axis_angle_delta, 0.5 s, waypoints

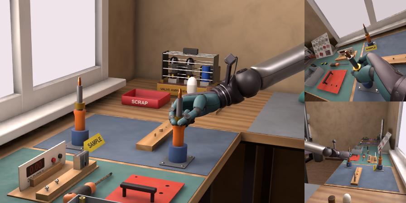R 491 222 108, -30 84 -45, 94 34 1, 0, tips 19 46 122, 17 63 124, 6 50 66, -10 43 56, -22 42 51. Camera -308 1147 471, 68 -69 -25, -71 -70 2

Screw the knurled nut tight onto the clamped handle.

position: -0.7 1.1 -0.2; rotation: -0.01 0.00 -1.00 18.3; thumb: 0.4 3.7 -2.5; index: 0.6 -4.0 -2.3; middle: 0.0 -0.3 0.0; ring: 0.0 0.0 0.0; little: 0.0 0.0 0.0
